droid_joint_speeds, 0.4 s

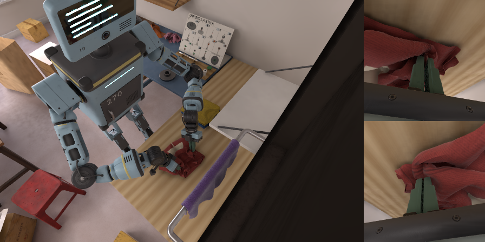R joints 64 28 -72 97 -133 63 -24, 492 -53 819, 30 35 -89, -96 9 -28, 1. L joints 59 33 -67 101 -135 64 -24, 486 87 817, 32 -34 -89, 95 15 28, 4. Torso joints 481. Base. Camera 813 -345 1854, -39 43 -81, 77 63 -4

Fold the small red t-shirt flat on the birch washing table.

[-0.03, -0.02, -0.01, -0.06, -0.02, -0.05, -0.02, 1.00, -0.03, -0.02, -0.01, -0.05, -0.02, -0.05, -0.02, 0.98, 0.000, 0.000, 0.000, 0.000]
